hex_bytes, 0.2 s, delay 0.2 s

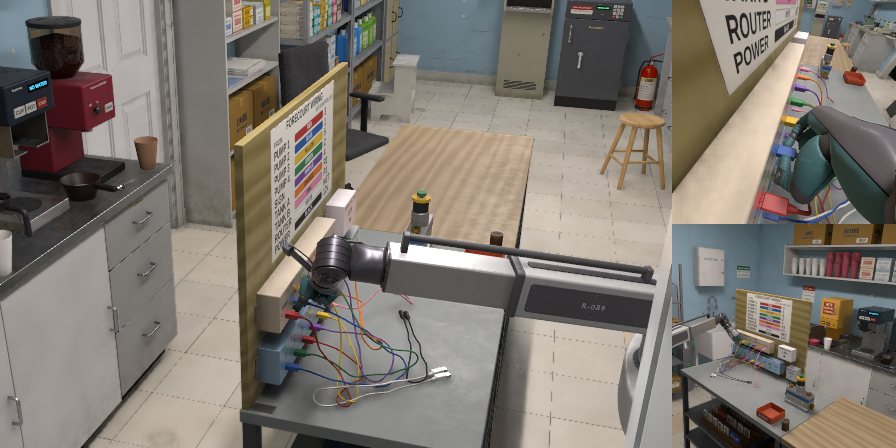R -63 844 1504, -50 86 11, 37 10 93, 0, tips 14 36 104, 19 59 104, 7 32 70, -8 29 63, -17 31 56. Base. Camera 1028, 1 40 92, 100 -2 0

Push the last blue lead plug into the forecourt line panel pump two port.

7F88007FE8157E27EFFFF7EB7B38287F485A8268008008008008008007EF8037F6800800800
